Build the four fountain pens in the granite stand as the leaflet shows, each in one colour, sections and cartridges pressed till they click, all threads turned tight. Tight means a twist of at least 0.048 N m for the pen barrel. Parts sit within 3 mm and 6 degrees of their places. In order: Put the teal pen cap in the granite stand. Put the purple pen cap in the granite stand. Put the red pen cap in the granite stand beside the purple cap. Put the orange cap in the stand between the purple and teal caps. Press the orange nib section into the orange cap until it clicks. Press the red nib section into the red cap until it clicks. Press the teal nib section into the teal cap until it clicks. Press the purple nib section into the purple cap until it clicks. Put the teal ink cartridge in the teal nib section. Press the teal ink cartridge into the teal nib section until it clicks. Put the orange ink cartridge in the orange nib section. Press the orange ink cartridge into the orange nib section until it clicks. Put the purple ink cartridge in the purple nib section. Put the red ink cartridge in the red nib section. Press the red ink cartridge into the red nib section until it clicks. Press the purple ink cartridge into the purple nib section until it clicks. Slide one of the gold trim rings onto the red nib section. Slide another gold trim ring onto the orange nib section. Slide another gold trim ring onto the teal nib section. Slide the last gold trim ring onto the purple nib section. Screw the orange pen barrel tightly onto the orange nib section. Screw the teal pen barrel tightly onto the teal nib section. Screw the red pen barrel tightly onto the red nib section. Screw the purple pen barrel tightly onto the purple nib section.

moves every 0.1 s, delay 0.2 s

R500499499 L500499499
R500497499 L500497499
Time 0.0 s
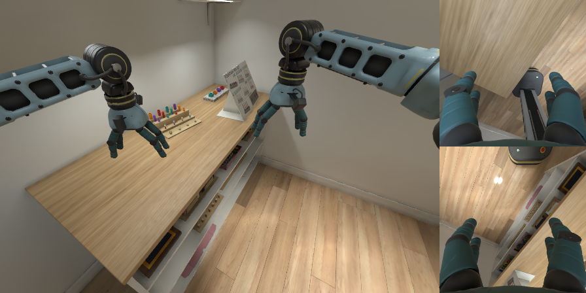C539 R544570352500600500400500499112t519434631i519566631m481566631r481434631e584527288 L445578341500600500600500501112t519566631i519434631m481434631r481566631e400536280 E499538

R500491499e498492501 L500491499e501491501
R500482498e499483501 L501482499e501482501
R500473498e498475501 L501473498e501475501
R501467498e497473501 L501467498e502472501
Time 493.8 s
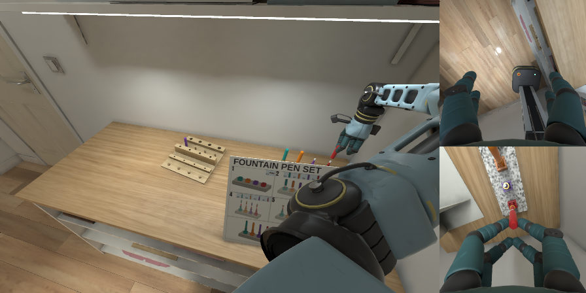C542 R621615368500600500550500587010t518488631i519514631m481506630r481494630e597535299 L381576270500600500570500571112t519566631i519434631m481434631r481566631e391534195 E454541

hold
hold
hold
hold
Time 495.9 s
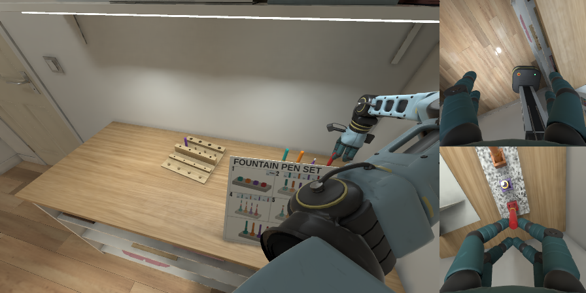C542 R621622367500600500552500585010t518488631i519514631m481506630r481494630e597537301 L381576270500600500570500571112t519566631i519434631m481434631r481566631e391534195 E454541

R490502493501570500500
R489501495500572500500
R489502498500572501500
R489502500500572500500
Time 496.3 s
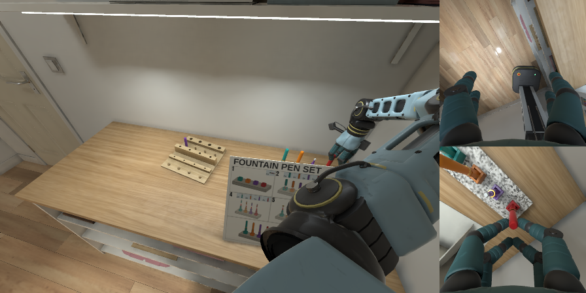C542 R618624365500600500596500528010t518488631i519514631m481506630r481494630e595532302 L381576270500600500570500571112t519566631i519434631m481434631r481566631e391534195 E454541

R489502503500572500500e490493511
R491501504500572500500
R492500506500572500500
R494500508500572500500
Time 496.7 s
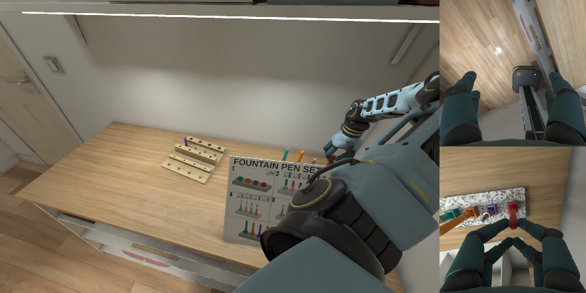C542 R614625366500600500584500445010t518488631i519514631m481506630r481494630e591529305 L381576270500600500570500571112t519566631i519434631m481434631r481566631e391534195 E454541

R496500510500572500500
R498500510501572500500
R501500510501572500500
R503500509500572500500
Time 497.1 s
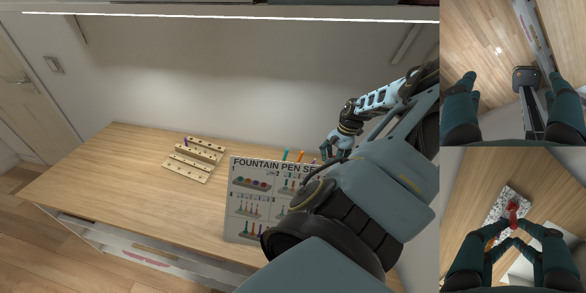C542 R613625369500600499513499401010t518488631i519514631m481506630r481494630e587528311 L381576270500600500570500571112t519566631i519434631m481434631r481566631e391534195 E454541

R506500509500572500500
R508500507500572500500
R509500506500572500500
R510500503500572500500
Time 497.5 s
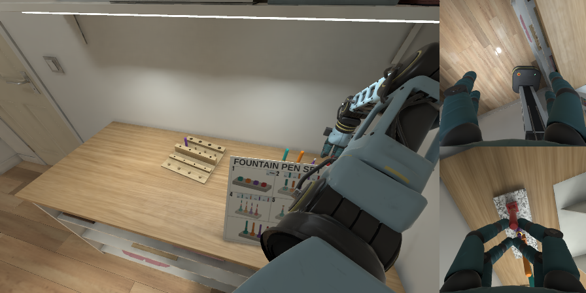C542 R614625373500600499433500426010t518488631i519514631m481506630r481494630e583529317 L381576270500600500570500571112t519566631i519434631m481434631r481566631e391534195 E454541

R511500501501572500500
R511500498501572500500
R511500496501572500500
R510500494500572500500
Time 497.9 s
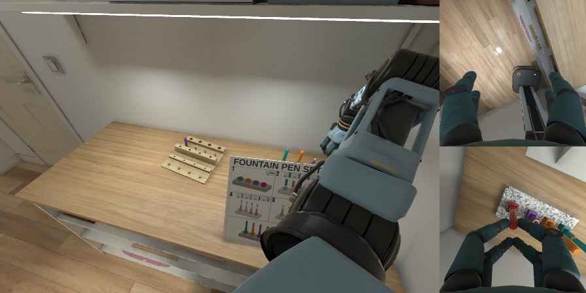C542 R617625374500600500400500503009t518488631i519514631m481506630r481494630e580531321 L381576269500600500570500571112t519566631i519434631m481434631r481566631e391534195 E454541

R509500492500572500500
R507500490500572500500
R505500489500572500500
R503500488500572500500
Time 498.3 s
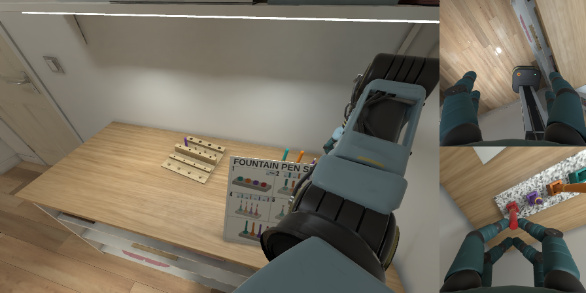C542 R621625373500600500438500578009t518488631i519514631m481506630r481494630e577532323 L381576270500600500570500571112t519566631i519434631m481434631r481566631e391534195 E454541

R501500487500572500500t500505498i500494498m500494497r500506497
R498500487500572500500t500502499i500498499m500498499r500502499
R496500488500568500500t500499500i500501500m500501500r500499500
R497500492500548500500t500496500i500503500m500503500r500497500
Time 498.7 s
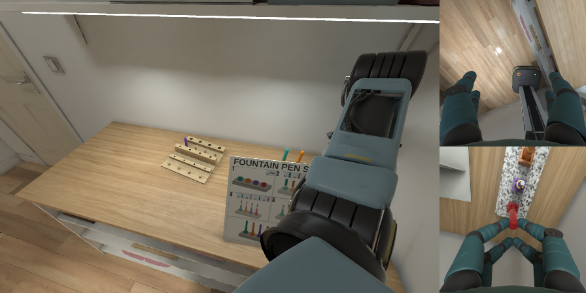C542 R622625369500600500520500598010t518488631i519514631m481506630r481494630e572530326 L381576270500600500570500571112t519566631i519434631m481434631r481566631e391534195 E454541

R499500495500525500500t500494500i500505500m500505500r500495500
R500499498t500493500i500507500m500510500r500490500
Rt500496500i500504500m500510500
Ri500499500r500493500
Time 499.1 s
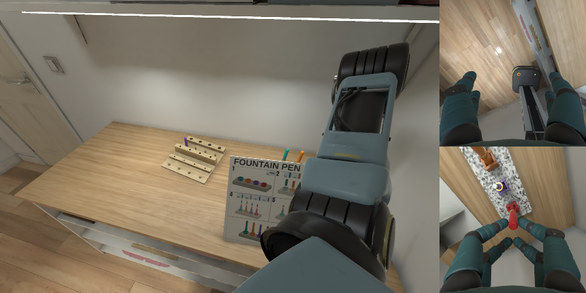C542 R621626367500600500567500575018t518484631i519518631m481509631r481490631e570530327 L381576269500600500570500571112t519566631i519434631m481434631r481566631e391534194 E454541

Ri500498500
hold
R501498501500487500500
R503496504500464500500
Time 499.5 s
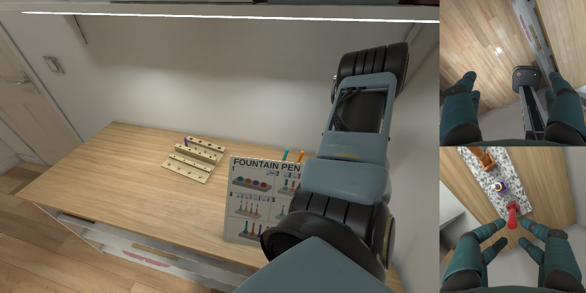C542 R621625367500600500567500574022t518481631i519519631m481518631r481482631e569529327 L381576269500600500570500571112t519566631i519434631m481434631r481566631e391534195 E454541

R504495507500443500500
R503493509500432500500
R501493510501428500500
R498493510501427500500
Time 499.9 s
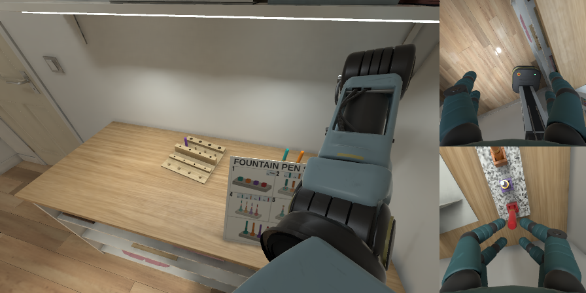C542 R622624368499600500528500596022t518481631i519519631m481518631r481482631e573530325 L381576269500600500570500571112t519566631i519434631m481434631r481566631e391534194 E454541

R496494509500427500500
R494496508500428499500
R492498507500428500500
R490499505501428500500
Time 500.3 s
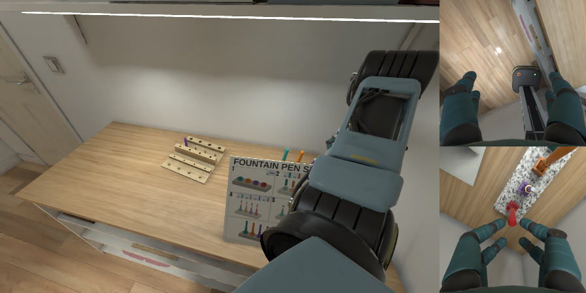C542 R621622372499600500444500583022t518481631i519519631m481518631r481482631e577530322 L381576269500600500570500571112t519566631i519434631m481434631r481566631e391534195 E454541

R489499503501428500500
R489499500501428500500
R489499497500427500500
R489499495500427500500
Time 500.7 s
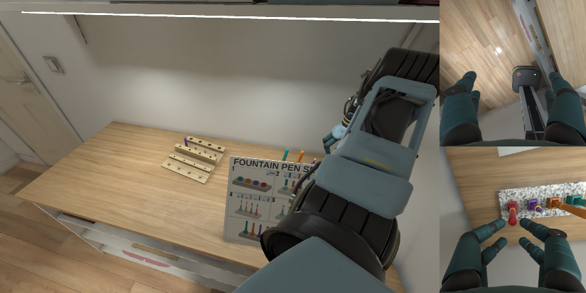C542 R617622374500600500400500501022t518481631i519519631m481518631r481482631e580529319 L381576269500600500570500571112t519566631i519434631m481434631r481566631e391534194 E454541

R490499493500427500500
R491499491500428500500
R494499489500428500500
R496499488500428500500
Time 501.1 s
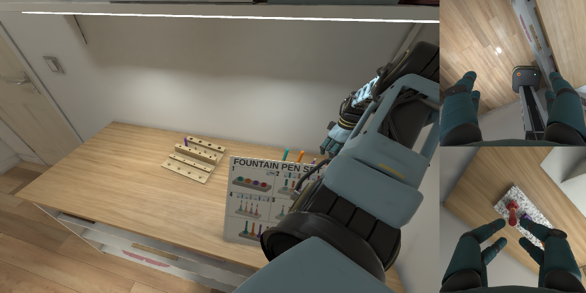C542 R614622373500600500428500431022t518481631i519519631m481518631r481482631e583527315 L381576269500600500570500571112t519566631i519434631m481434631r481566631e391534194 E454541

R498499487500428500500
R500499487500428500500
R503499487500427500500
R505499488500427500500
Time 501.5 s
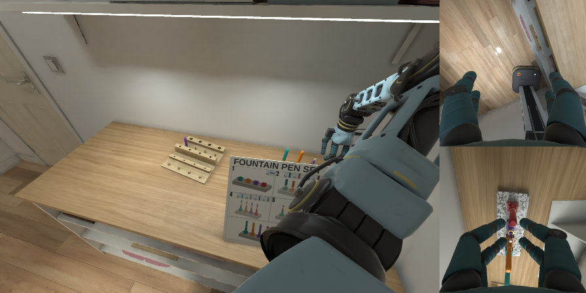C542 R612622370500600500506500400022t518481631i519519631m481518631r481482631e588527309 L381576269500600500570500571112t519566631i519434631m481434631r481566631e391534195 E454541

R508499490500427500500
R509499492500428500500
R510500494500428500500
R511500496500428500500
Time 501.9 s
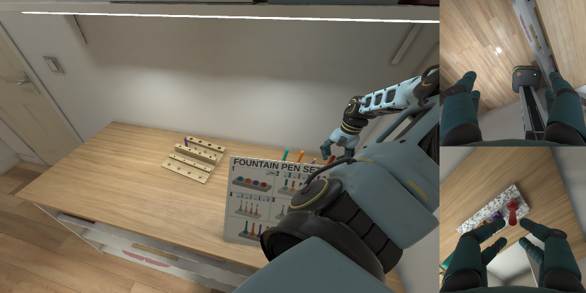C542 R614622366500600500581500441022t518481631i519519631m481518631r481482631e593529303 L381576270500600500570500571112t519566631i519434631m481434631r481566631e391534195 E454541

R512502499500427500500
R512503501500427500500
R510505504500427500500
R509506506500428500500
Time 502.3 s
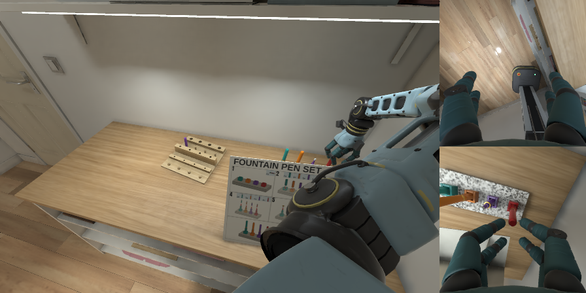C542 R618623365500600500597500523022t518481631i519519631m481518631r481482631e597534300 L381576270500600500570500571112t519566631i519434631m481434631r481566631e391534195 E454541

R506505506500441500500
R504502503500464500500
hold
hold
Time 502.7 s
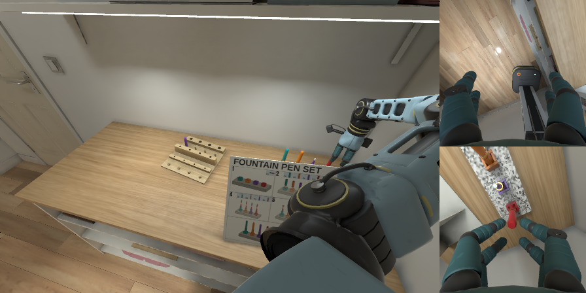C542 R621625367500600500552500585022t518481631i519519631m481518631r481482631e598539301 L381576270500600500570500571112t519566631i519434631m481434631r481566631e391534195 E454541

hold
hold
R500501499t500504500i500496500m500496500r500504500
hold
